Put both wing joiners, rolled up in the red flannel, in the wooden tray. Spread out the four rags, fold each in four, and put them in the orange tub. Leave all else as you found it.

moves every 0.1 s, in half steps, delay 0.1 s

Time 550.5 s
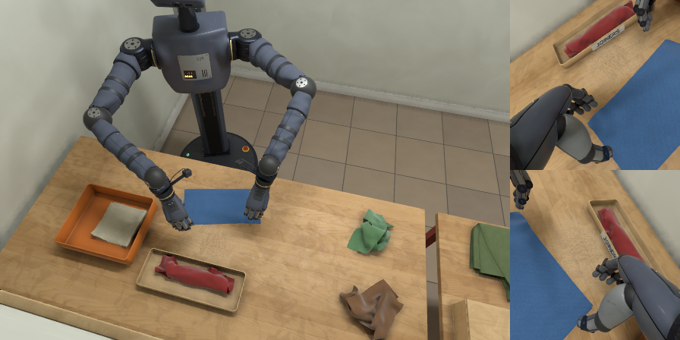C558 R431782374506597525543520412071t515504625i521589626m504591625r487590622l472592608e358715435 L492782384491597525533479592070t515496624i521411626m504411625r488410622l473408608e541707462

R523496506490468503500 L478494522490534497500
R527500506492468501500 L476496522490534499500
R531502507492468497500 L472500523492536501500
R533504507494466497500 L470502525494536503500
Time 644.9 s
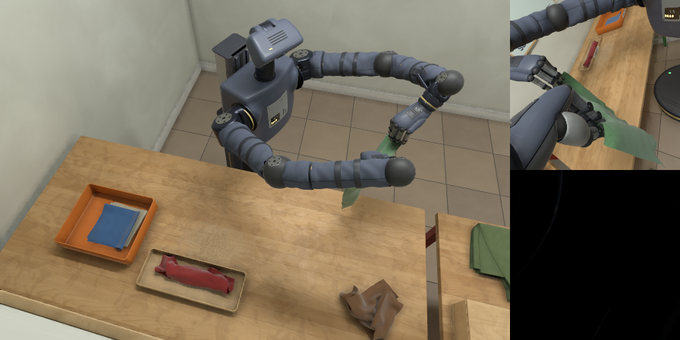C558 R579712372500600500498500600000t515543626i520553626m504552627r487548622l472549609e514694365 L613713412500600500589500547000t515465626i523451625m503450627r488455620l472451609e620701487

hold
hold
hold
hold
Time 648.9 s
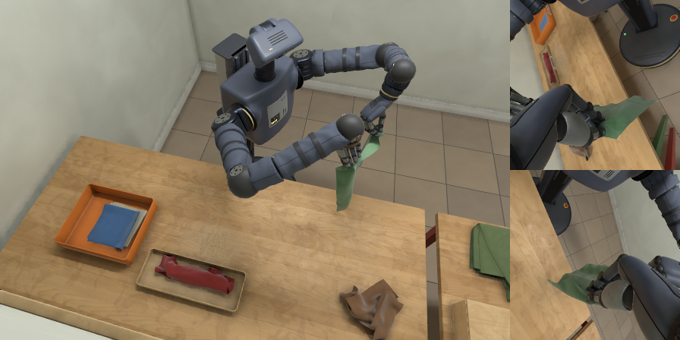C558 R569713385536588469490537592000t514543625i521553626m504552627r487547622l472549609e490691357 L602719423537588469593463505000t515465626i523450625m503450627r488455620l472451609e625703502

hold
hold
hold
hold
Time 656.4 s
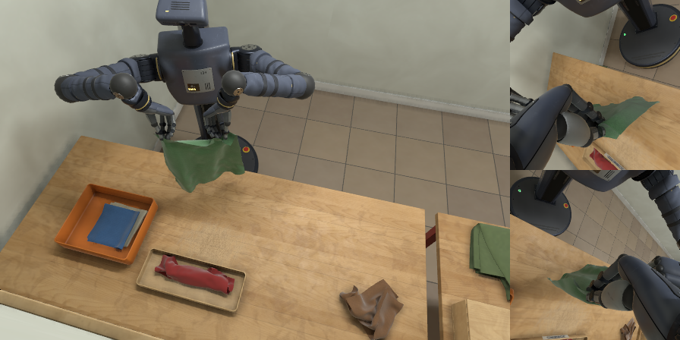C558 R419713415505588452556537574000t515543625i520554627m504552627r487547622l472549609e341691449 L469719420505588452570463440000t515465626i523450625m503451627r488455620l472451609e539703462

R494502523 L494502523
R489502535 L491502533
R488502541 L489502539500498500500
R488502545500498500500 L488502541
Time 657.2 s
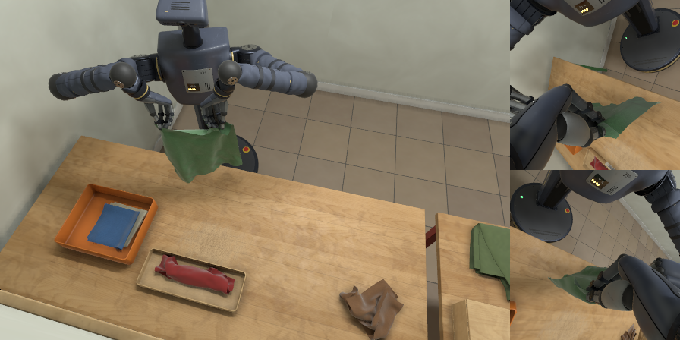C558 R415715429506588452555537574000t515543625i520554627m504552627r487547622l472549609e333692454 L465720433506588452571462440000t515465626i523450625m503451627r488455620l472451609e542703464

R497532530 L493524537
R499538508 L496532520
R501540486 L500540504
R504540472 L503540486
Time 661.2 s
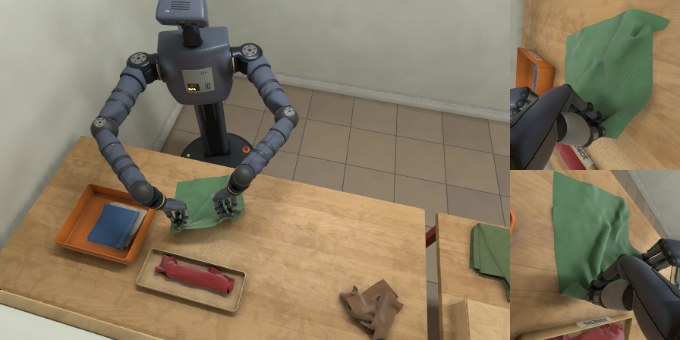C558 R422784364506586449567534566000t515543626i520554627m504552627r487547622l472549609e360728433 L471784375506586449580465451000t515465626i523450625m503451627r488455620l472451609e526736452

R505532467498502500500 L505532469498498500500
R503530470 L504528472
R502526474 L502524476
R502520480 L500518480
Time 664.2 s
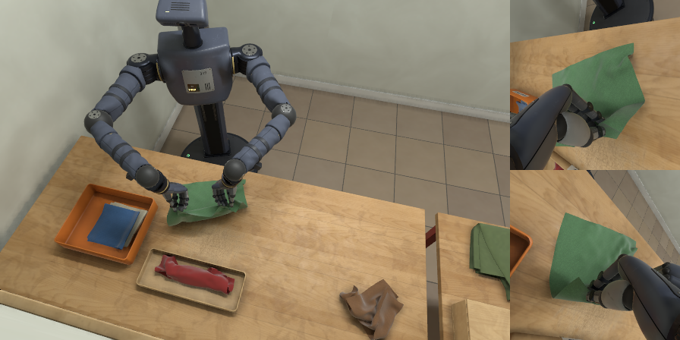C558 R421773378505587452542542581000t515543625i520554627m504552627r487547622l472549609e357719434 L471779385505588453553458426000t515465626i523450625m503451627r488455620l472451609e524730450

R499500538503488506500 L498502524503514492500
R497504538503486506500 L498504524505512493500
R497508538503486508500e492492503 L498506524505512493500
R497512538503488508500e492492503 L500510524503514494500
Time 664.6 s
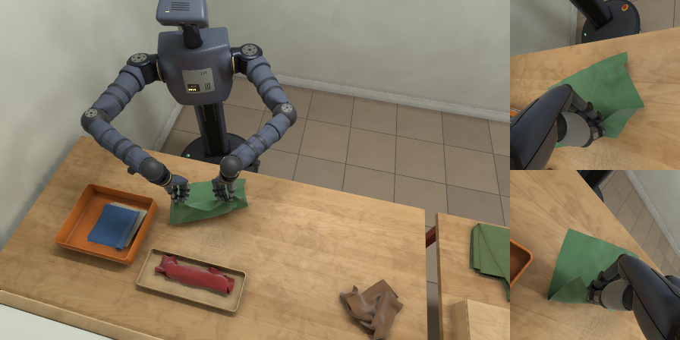C558 R421773386506589454532542585000t515543625i520554627m504552627r487547622l472549609e354718435 L471779390505589455543457420000t515465626i523450625m503451627r488455620l472451609e525730450

R498514540503488508500 L500510524503514494500
R498516540505486508500 L498510524503514494500
R497518538505486506500 L496510524503514494500
R499522536503488506500 L498512524503514494500
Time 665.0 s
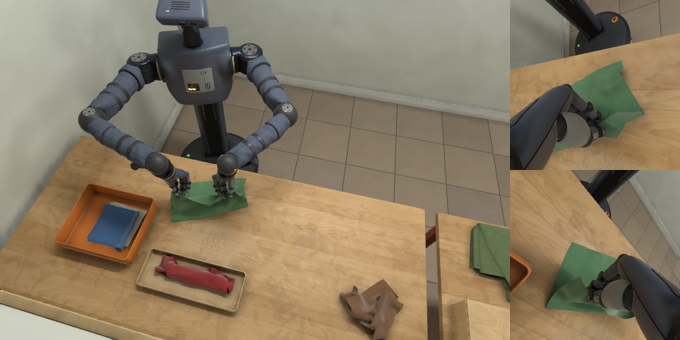C558 R420776395505590456521542588000t515543625i520554627m504552627r487547622l472549609e352718436 L471781396505590457532458415000t515465626i523450625m503451627r488455620l472451609e526730451

R499526534503490506500 L500516524503514494500
R499528532505490506500 L500520524505514493500
R499528532504490504500 L498522524505512493500e500500500
R499528530502492504500e498506500 L496522524504512496500
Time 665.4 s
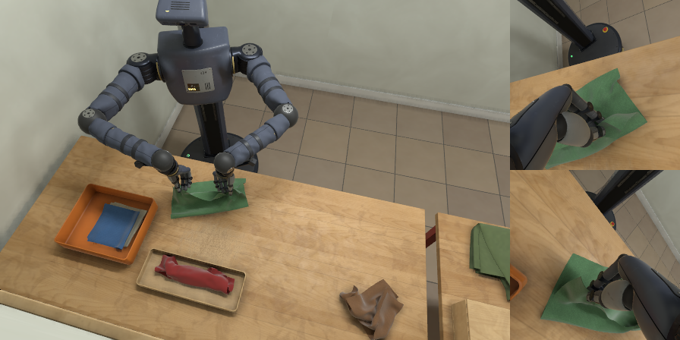C558 R420782402505591459511540591000t514543625i520553627m504552627r487547622l472549609e351720436 L471785401505591459521459411000t515465626i523450625m503451627r488455620l472451609e526731451

R498526526502492504500 L498520522504512496500
R500520520502494504500 L500518518504510496500
R499516516502496504500 L499514512504508498500
R499510510502496502500 L499508508
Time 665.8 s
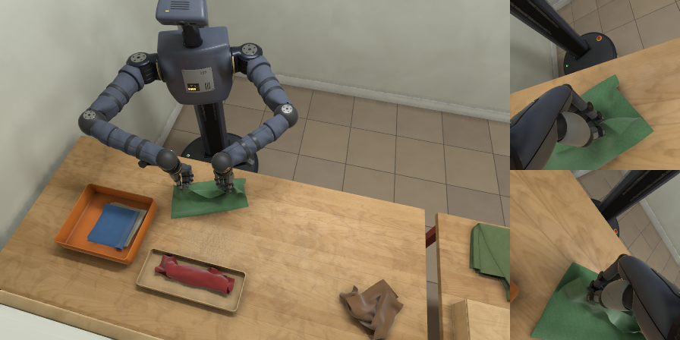C558 R420787408504592461505539592000t514543625i520553626m504552627r487547622l472549609e350721436 L470789406505592461512461409000t515465626i523450625m503451627r488455620l472451609e526731451

hold
R500500502
hold
hold
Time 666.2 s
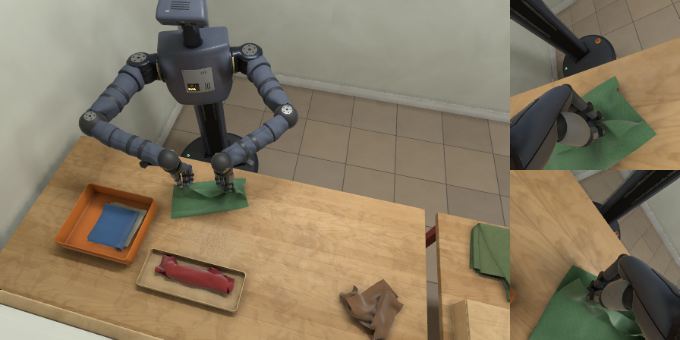C558 R419789409504592462503538592000t514543625i520553626m504552627r487547622l472549609e350722436 L470790407504592462510462408000t515465626i523450625m503451627r488455620l472451609e526732451

R500502502498500500500 L500504502498502498500
R499508506496498500500 L500508504
R499512510496496500500 L501512506496504496500
R499514510496494502500 L501514508494504497500
R497516512494494503500 L501514510494504497500
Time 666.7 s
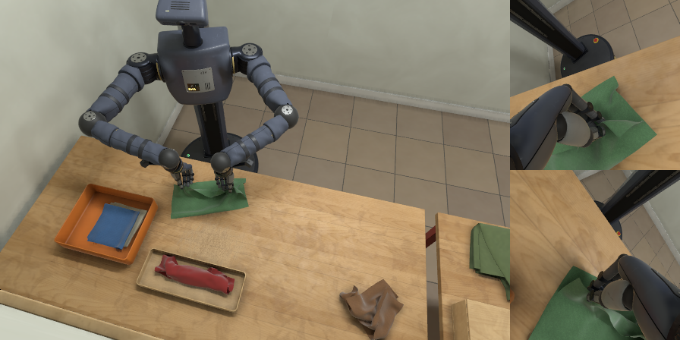C558 R419790410505591460502540592000t514543625i520553626m504552627r487547622l472549609e350723436 L470792407505591460508460409000t515465626i523450625m503451627r488455620l472451609e527733451

R497518514494494503500 L503516508494506497500
R497520512494494501500 L501516508494506497500
R499520510494494501500 L501516508496506496500
R499520510494496501500e500500500 L501514506496504498500
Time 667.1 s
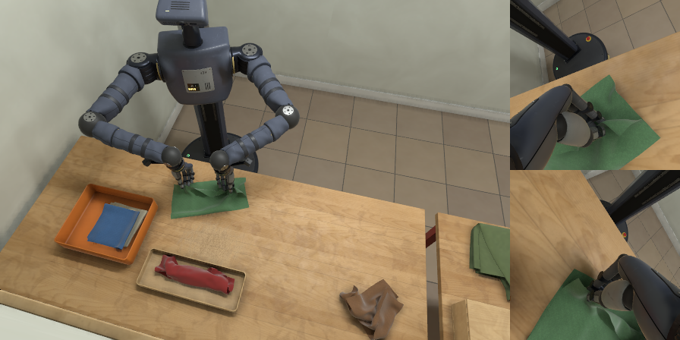C558 R419794413505590456497544590000t514543625i520553626m504552627r487547622l472549609e349724437 L470795409506589455503455411000t515465626i523450625m503451627r488455620l472451609e528734452

R499516508494498501500 L500512504496504498500
R499512506496498500500 L500510504496504498500
R499510506 L500508504498502498500
R500506502498500500500
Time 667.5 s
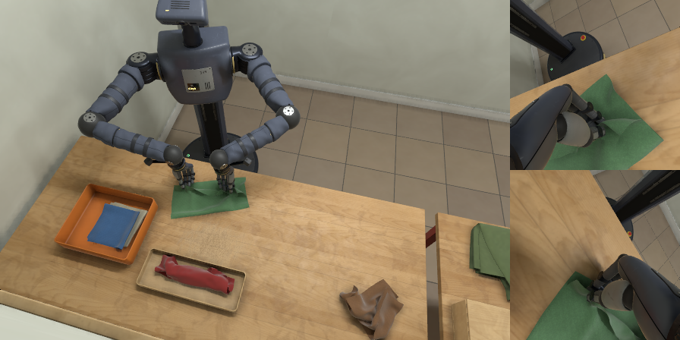C558 R419797414506588453495548588000t514543625i520553626m504552627r487547622l472549609e349724437 L470798410506588452500452412000t515465626i523450625m503451627r488455620l472451609e528734452

R500502500
hold
hold
R499498506502498502500 L501498508
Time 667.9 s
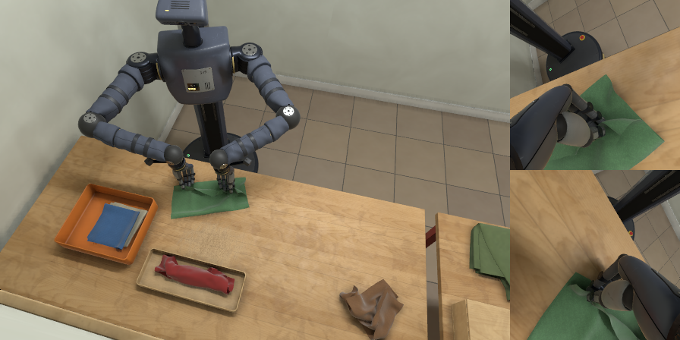C558 R419798415506587452495548587000t514543625i520553626m504552627r487547622l472549609e348724437 L471798410506588452500452412000t515465626i523450625m503451627r488455620l472451609e528735453

R497494510504498502500t502513495i500491497m500497497r500504500l499504501 L503498516t501486495i498505498m501502497r499495501l499496501
R499492512506500501500t501496499i501505500m500509499r499515501l498512501 L508498523502498502500t500500498i499490501m501489499r499485502l498488501
R497490512506502499500t501481499i500511499m500515499r499523500l500523501 L512496527504496504500t500512499i499480501m501482500r499475502l500477500
R497488512508504499500t501478499i499519499m501518499r500519500l501519500 L514494527506496503500t500516499i499480500m501478500r500483500l500480500
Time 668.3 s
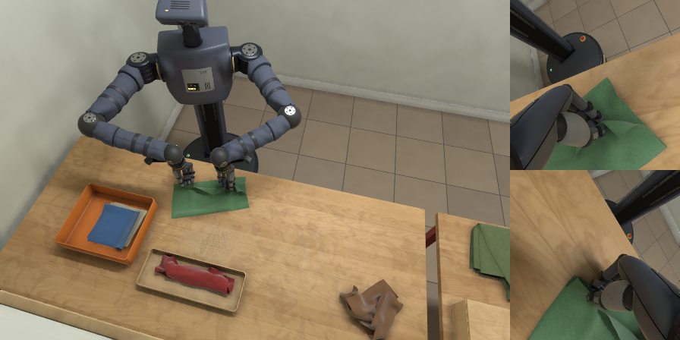C558 R418797416505589454494546589000t514542625i521554627m503554626r487553622l471553610e348724437 L471798413506588453500453412000t515463625i522448626m503448626r487449621l471447610e531735454

R497484508508506499500i500516499m500513500r501512499l501511499 L514492527506494503500t500514500i499485499m500486499r501491499l501489499
R499484506508506499500t500492500l501506499 L512490525508492503500t500506500i499494499m500494499r501494499l501494499
R497484506508506499500t500498500i500502500m500502500 L510486521508492503500
R496484504508506499500 L510484517508492505500
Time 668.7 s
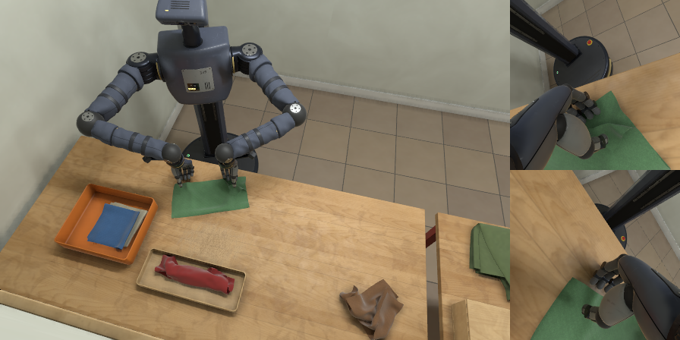C558 R418794419504591459497541591036t515521624i521572625m504572625r487572622l471572610e347723437 L474796419505590457505457410036t515479624i521428625m504428625r487431621l472427609e535735456

R496482504508504497500 L509482515508492505500
R496482504506504497500 L509482515508492503500
R496482504506506499500 L507482515508492503500
R498482502508508499500 L505480512506492503500
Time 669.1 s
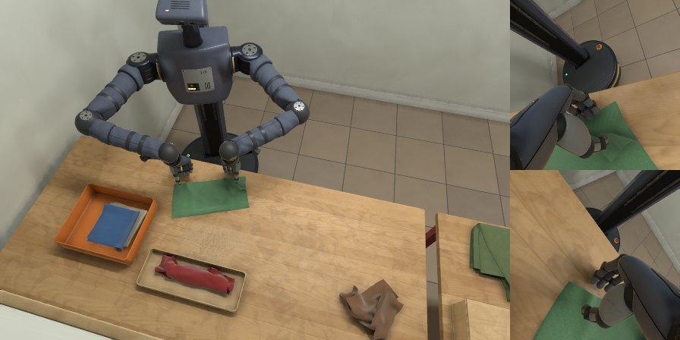C558 R417791420504593464501536593036t515521624i521572626m504573625r487573622l472575609e346723438 L476793423505593463512463408036t515479624i521428625m504428625r488427621l472425609e538734458

R500480498506508497500 L505476506507490505500
R498478496506506497500 L502474502507490505500
R498478496506506499500 L502474500504490504500
R498478496506508499500e498484502 L502476498504490502500
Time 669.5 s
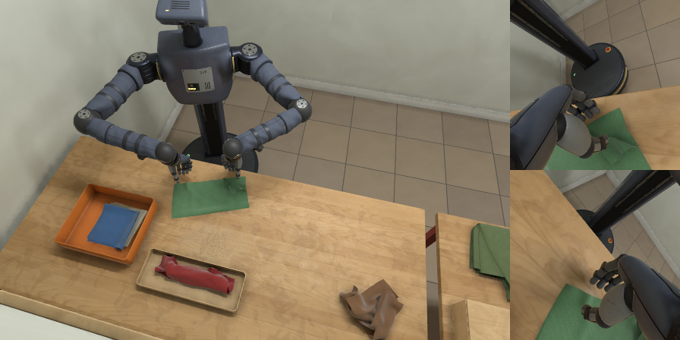C558 R416787420504595468506531595036t515521624i521572626m504573625r487573622l472575609e345722439 L477788425504595468520468407036t515479624i521428625m504428625r488427621l472425609e540733460

R500478496504508498500 L502476500506490503500
R500478496504508498500 L500474500506490503500e504486502
R498478496506508499500 L502472500504490504500
R498480496506506499500 L502478500504490504500
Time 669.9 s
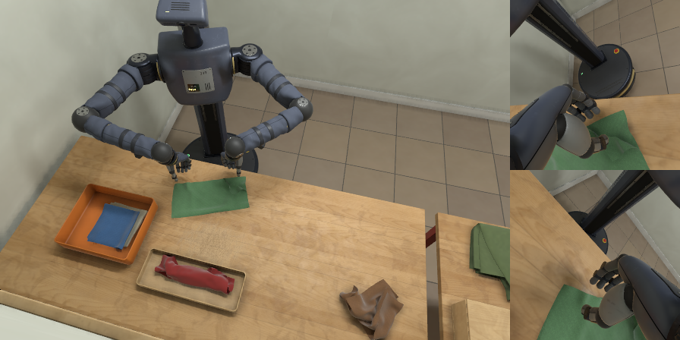C558 R416782419503596472512528595036t515521624i521572626m504573625r487573622l472575609e344719439 L477782424504596472527472408036t515479624i521428625m504428625r488427621l472425609e541731460

R498482496504504500500 L502482498504492504500
R500486496502504500500 L500484498502494502500
R500490498502504500500 L500488500502496502500
hold
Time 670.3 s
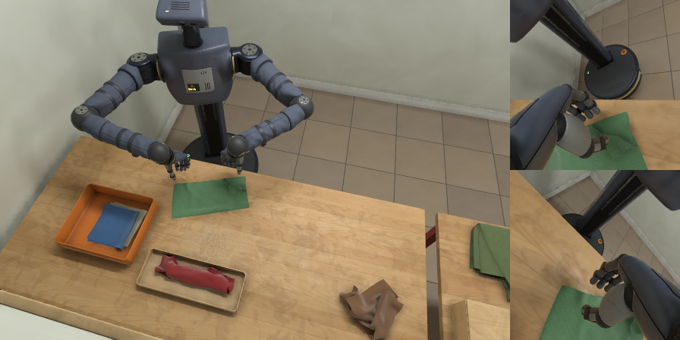C558 R416778418502597475516525596036t515521624i521572626m504573625r487573622l472575609e344718439 L478778424503597475534475409036t515479624i521428625m504428625r488427621l472425609e542730460

L500498500
hold
hold
R500500498502504500500t500492500i500508500m500508500r500508500l500508500 L498500500500494498500t500508500i500492500m500492500r500491500l500492500
R499500494502506500500t500484500i500517500m500516500r500515500l501513500 L498500498500488498500t500517500i500483500m500483500r500484501l501486500
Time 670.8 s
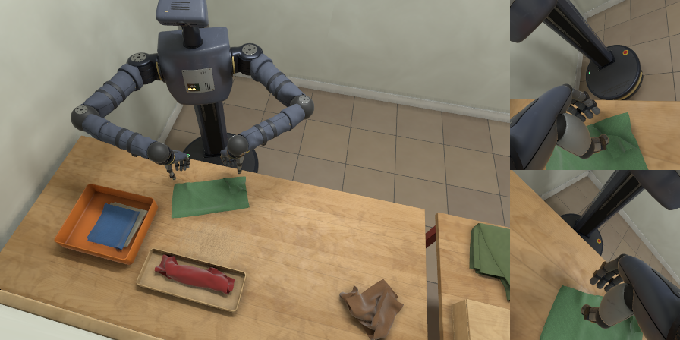C558 R416777418502597475517524596036t515521624i521572626m504573625r487573622l472575609e344718439 L478777424503597475534476409036t515479624i521428625m504428625r488427621l472425609e542729460

R499500490502510500500t500485500m500515500r500515500l501512500 L496502496500484500500r500485500
R501500488502512500500 L495502494500480500500
R501500488502512500500l500504499 L497502494500478500500t500503500l500497499
R501500488504512500500 L497502494502476500500r500499500
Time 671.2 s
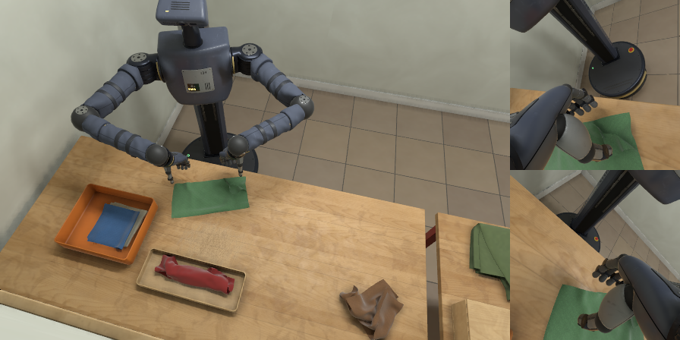C558 R416777416501597477524522595068t515506625i521588626m504588625r487589622l473589609e344718439 L477778424506597476544476414069t515495624i521411625m504411625r488411622l473411609e542730460

R499500486504514500500 L495502494502476498500
R499500486502514500500 L495502494500476498500
R499500486502514500500 L495502494500476500500
R501500486504514500500 L495502494500476500500
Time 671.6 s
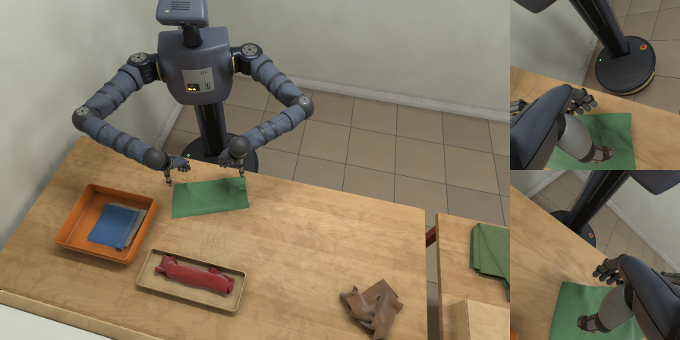C558 R415778414499598479533520592070t515504624i521589626m504589625r487590622l472591608e345719439 L476778422512597478559476423070t515496624i521411625m504411625r488410621l473409608e542730461

R501500486504512498500 L495502494502476498500e502496502
R501500486502512500500 L495502494502476498500
R499500486502514500500 L495502494500478500500
R501500488504514500500 L495502494500478500500
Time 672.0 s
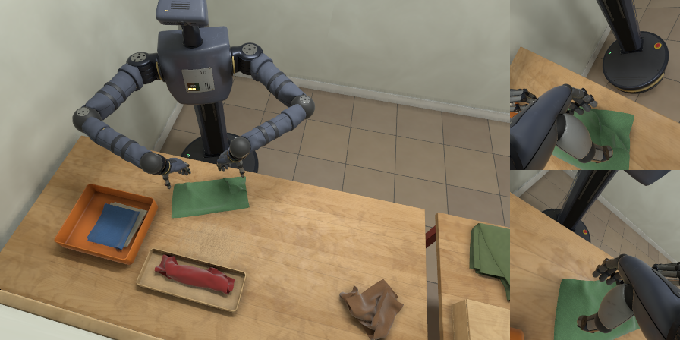C558 R415778411497598482542518589070t515504624i521589626m504589625r487590622l472591608e345720438 L475779421516597482572476435070t515496624i521411625m504411625r488410621l473409608e542730461

R501498488504514500500 L497502494500476500500
R501500486502512500500 L495502494500476500500
R501500486502512500500 L495502494502476498500
R501500486504514500500 L495500494502476498500
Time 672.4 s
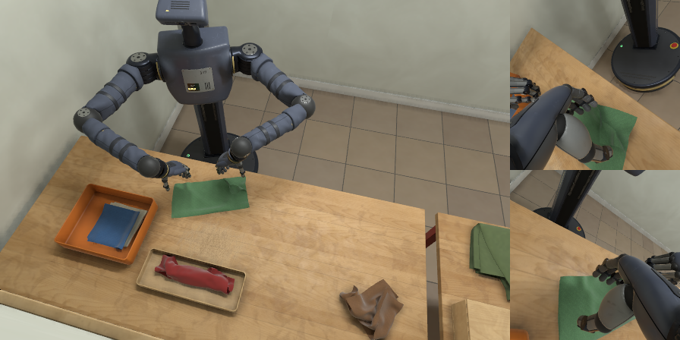C558 R415778408496599485551515585070t515504624i521589626m504589625r487590622l472591608e346720438 L475779420519597485582476448070t515496624i521411625m504411625r488410621l473409608e543730462

R499500486504514500500 L495502494500476500500e504490502
R499500486502514500500e502494500 L497502494500476500500
R499498486502512500500 L497500494500476498500
R501496486502512500500 L495500494500478498500
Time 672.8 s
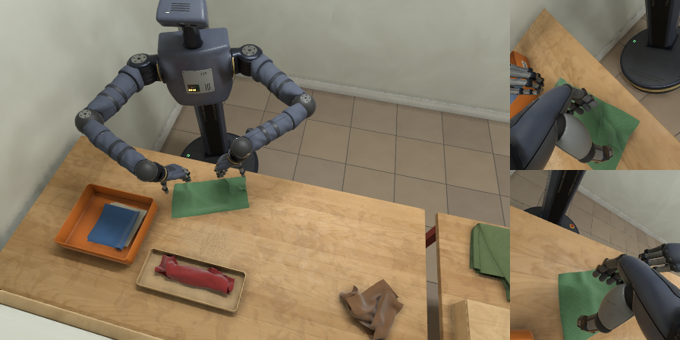C558 R415778405494599488559513579070t515504624i521589626m504589625r487590622l472591608e347721438 L474780419522597490590475464070t515496624i521411625m504411625r488410621l473409608e544729462

R499502488504514500500 L495504494500478500500
R499500486504514500500 L495502492502476500500
R499500486502514500500 L495504492502476498500
R501500486502514500500 L495504494500476498500
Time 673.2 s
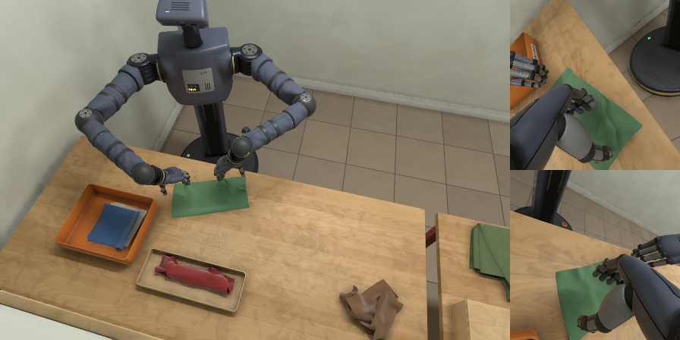C558 R415778402493599491567511574070t515504624i521589626m504589625r487590622l472591608e347721438 L473780418525597495595475480070t515496624i521411625m504411625r488410621l473409608e544728462

R501500486502514500500 L495504494500476498500
R501500488502514498500 L495504494500478498500
R501500490502512498500 L495504494500478498500
R501500488502514498500 L495504494500476498500
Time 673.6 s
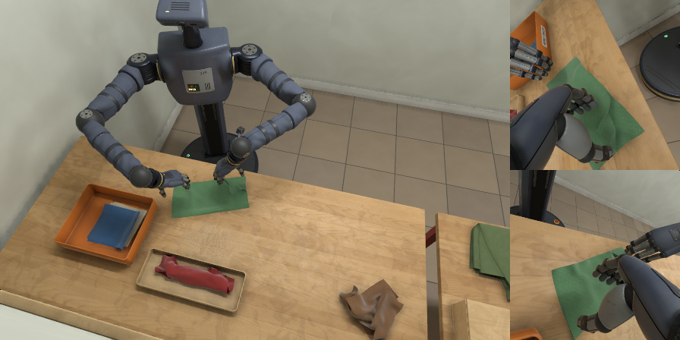C558 R415778399493600493574510566070t515504624i521589626m504589625r487590622l472591608e348721437 L472781416527596500596473497070t515496624i521411625m504411625r488410621l473409608e544728462

R503500488502514498500 L495504494500476498500
R503500490500514498500 L495506494500476498500
R503500490500512498500 L495506494500476498500
R501500490502514498500 L495504494500478498500
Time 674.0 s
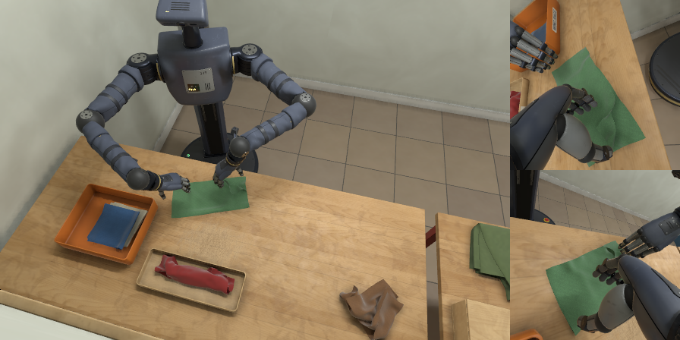C558 R416778397494600495581508558070t515504624i521589626m504589625r487590622l472591608e347722437 L472782415528596505595472514070t515496624i521411625m504411625r488410621l473409608e544728462

R501500488502514498500 L495504494502478498500
R501498488500514498500 L495506494502476498500
R501498490500514498500 L495506494500476498500
R501500490500514498500e498492500 L495504494500476498500
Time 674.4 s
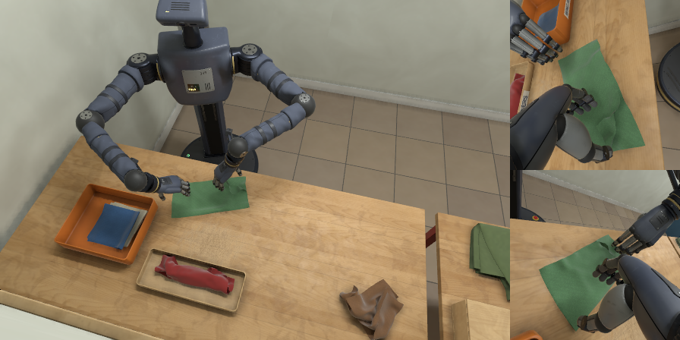C558 R416778394495600497586506550070t515504624i521589626m504589625r487590622l472591608e347723438 L470783414528595511591470530070t515496624i521411625m504411625r488410621l473409608e543728461

R503500490500512498500e500492500 L495504494500476498500
R503498490502512498500 L497504494500476498500
R503500490502514498500 L497504494500478498500
R501500488500514498500 L495504494500478498500
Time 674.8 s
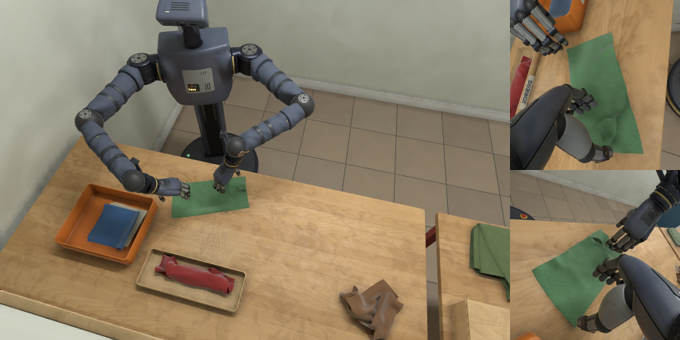C558 R417778392496600498591504541070t515504624i521589626m504589625r487590622l472591608e346722438 L470784413527595516583469546070t515496624i521411625m504411625r488410621l473409608e542727460

R501500488500514498500 L495506494500476498500
R501500490502514498500 L495506494502476498500
R501500490502514498500 L497506494502476498500e493490495
R503500488500514498500 L497506494500476498500
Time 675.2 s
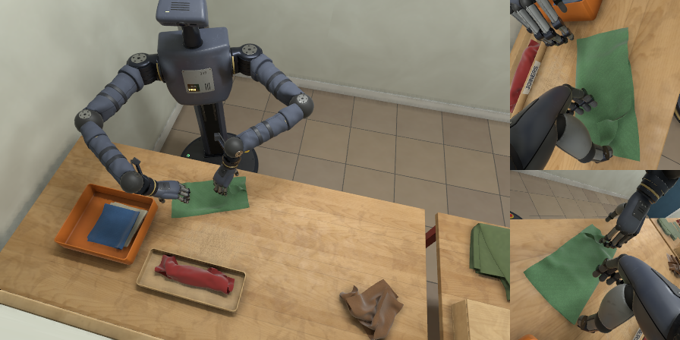C558 R417778389497600499595503531070t515504624i521589626m504589625r487590622l472591608e346722438 L469785412525594521573467559070t515496624i521411625m504411625r488410621l473409608e541727460

R503500490500514498500 L495504494500478498500
R501500490500512498500 L495510494500478498500
R501500490502512498500 L498526496500484498500
R501500490502510498500 L500542500500492500500
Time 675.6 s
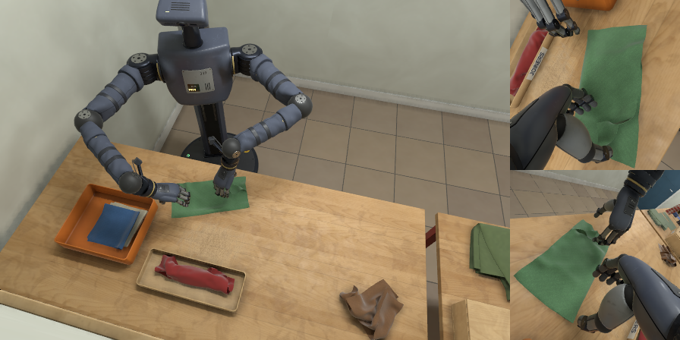C558 R418778387499600500598501522070t515504624i521589626m504589625r487590622l472591608e345723438 L468787411523594525561466571070t515496624i521411625m504411625r488410621l473409608e539726458

R501500494500508498500 L502540502
R502500496500506498500 L502530502
L502516502
hold
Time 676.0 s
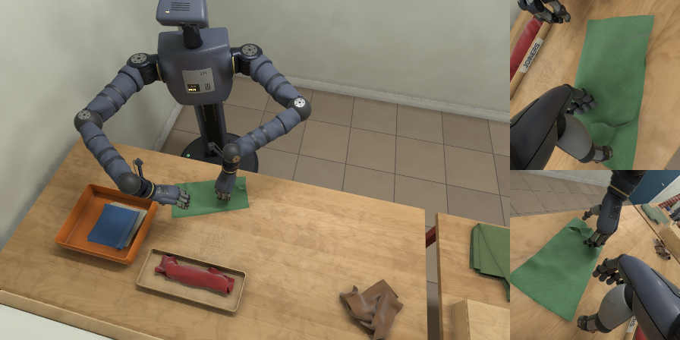C558 R418778385500600500599500515070t515504624i521589626m504589625r487590622l472591608e345723438 L468795411522594526559466573070t515496624i521411625m504411625r488410621l473409608e539730458

L500500500
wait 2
L501498508
L501498516
L504500522
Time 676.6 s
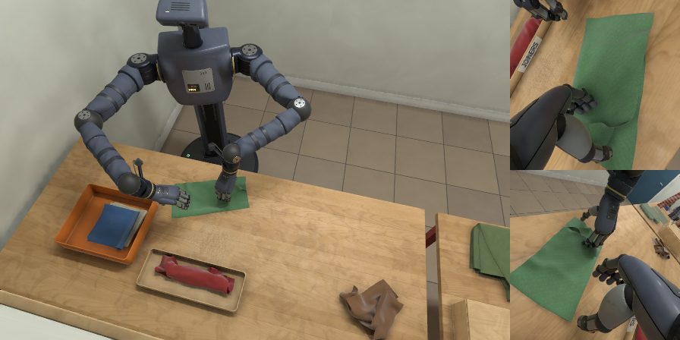C558 R418778385501600501599499515070t515504624i521589626m504589625r487590622l472591608e345723438 L468796411522594526559466573070t515496624i521411625m504411625r488410621l473409608e539731459

L508500525
L512500527
L516500527
L520500526
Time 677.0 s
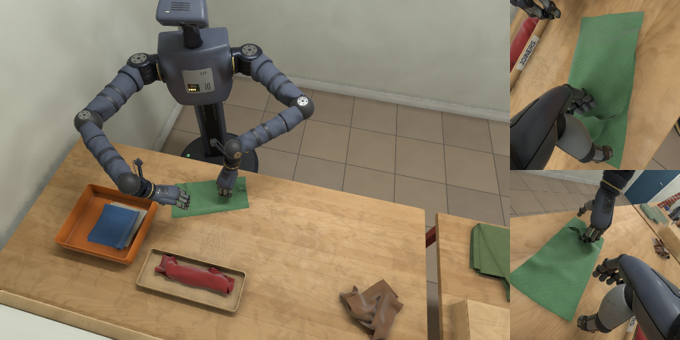C558 R418778385501600501599499515070t515504624i521589626m504589625r487590622l472591608e345723438 L470795416522594526559466573070t515496624i521411625m504411625r488410621l473409608e543730461

L520500526
L520500526
L520500524
L522498524e524490522
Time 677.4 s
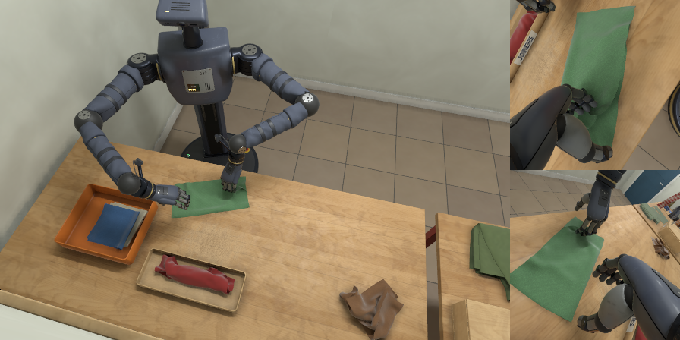C558 R418778385501600501599499515070t515504624i521589626m504589625r487590622l472591608e345723438 L474796422522594526559466573070t515496624i521411625m504411625r488410621l473409608e548731466

L522496524
L522496522
L522496522
L522494522
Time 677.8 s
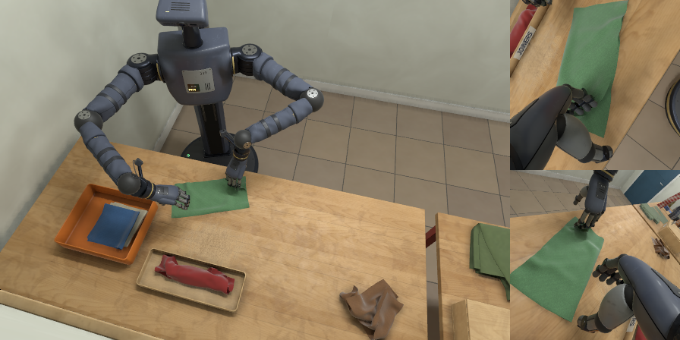C558 R418778385501600501599499515070t515504624i521589626m504589625r487590622l472591608e345723438 L479795427522594526559466573070t515496624i521411625m504411625r488410621l473409608e553729470

L522492522
L522492522
L522492522
L522490522
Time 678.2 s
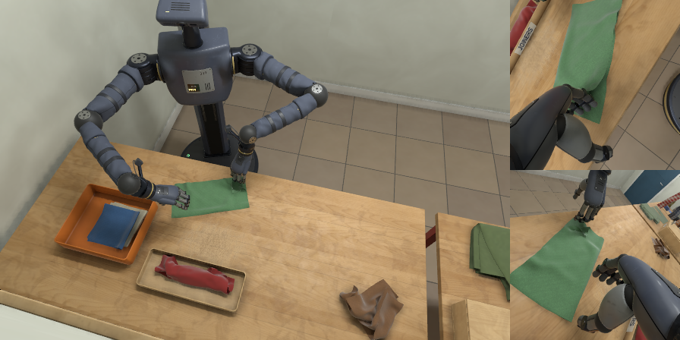C558 R418778385501600501599499515070t515504624i521589626m504589625r487590622l472591608e345723438 L483794432522594526559466573070t515496624i521411625m504411625r488410621l473409608e557729476

L522490522
L522488520
L520486520502500500500
L516482519
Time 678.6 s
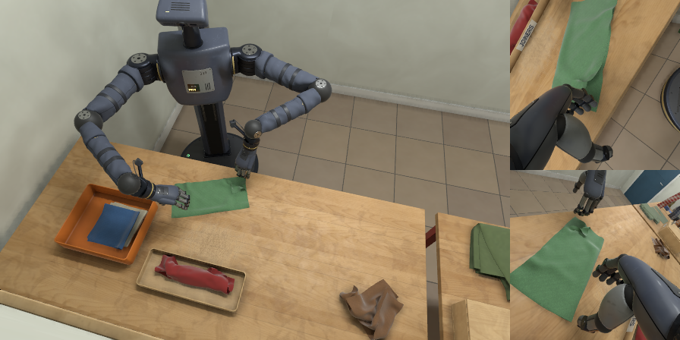C558 R418778385501600501599499515070t515504624i521589626m504589625r487590622l472591608e345723438 L488791437522594526559466573070t515496624i521411625m504411625r488410621l473409608e561728482

L513476515
L511472509
L507470505
L505472506
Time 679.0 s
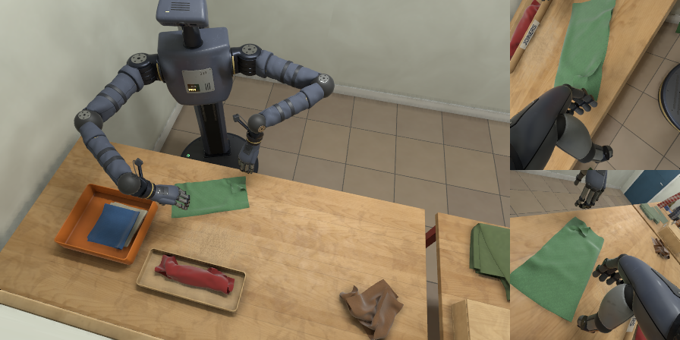C558 R418778385501600501599499515070t515504624i521589626m504589625r487590622l472591608e345723438 L491787440522594527559466573070t515496624i521411625m504411625r488410621l473409608e564726486

L504474504
L502480504
L502486504
hold
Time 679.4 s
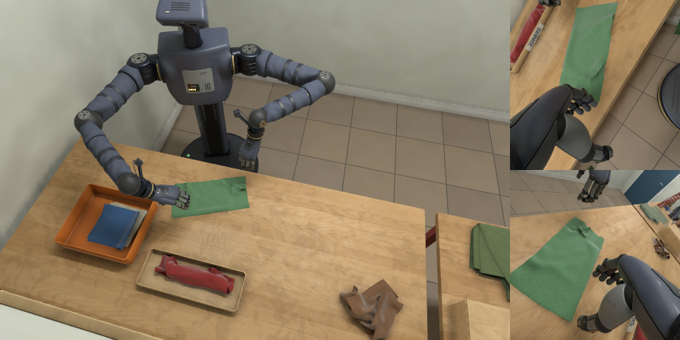C558 R418778385501600501599499515070t515504624i521589626m504589625r487590622l472591608e345723438 L492781441522594527559466573070t515496624i521411625m504411625r488410621l473409608e565724487

L500498500
hold
hold
hold
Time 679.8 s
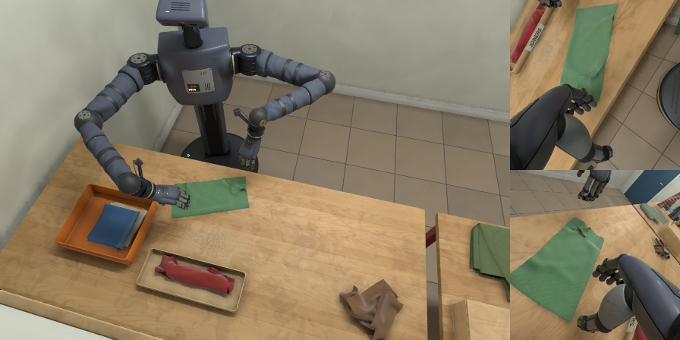C558 R418778385501600501599499515070t515504624i521589626m504589625r487590622l472591608e345723438 L492780441522594527559465573070t515496624i521411625m504411625r488410621l473409608e565724488

Lt500502500i499497500m500505499r500501500
Lt500507500i498492500m500522491r500516496l501507502
Lt500512499i496487499m501541470r501542479l504532499
Lt500513498i495487498m502537456r502544459l507551479
Lt500510498m502520462r502530455l505542456
